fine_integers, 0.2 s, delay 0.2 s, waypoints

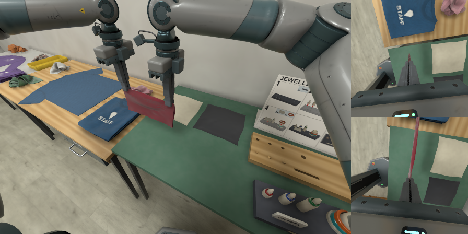R 522 79 277, 0 0 -100, 93 -38 0, 2. L 600 275 278, 1 1 -100, 93 -38 0, 2. Base. Head 7 43. Camera 139 12 567, 72 9 -68, 12 -99 0
52157,7899,27725,26057,17489,-34,243,60020,27496,27779,-26076,-17495,-160,238,0,0,0,1180,7486

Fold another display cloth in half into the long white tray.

52143,7853,27737,26111,17507,-28,315,60032,27466,27781,-26120,-17444,-90,312,105,5,-359,1171,7483
